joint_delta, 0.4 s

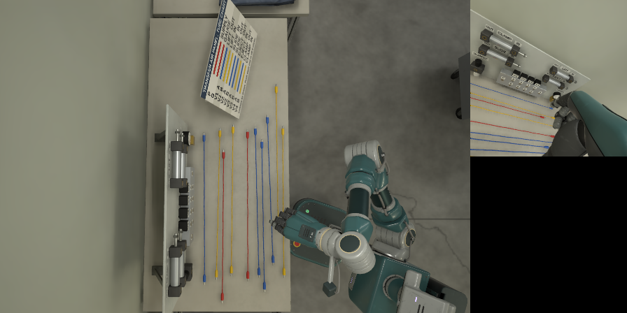R joints 122 34 -62 98 -90 115 -117, 445 -81 473, 0 0 -100, 100 0 0, 81, tips 15 -12 123, 17 106 124, 4 62 110, -12 63 114, -26 78 109. Torso joints 658. Camera 645 -167 1320, 3 -7 -100, -95 -33 0

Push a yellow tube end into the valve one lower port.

R500500500500500500500491t500500500i498500500m502481466r503476455l504461451
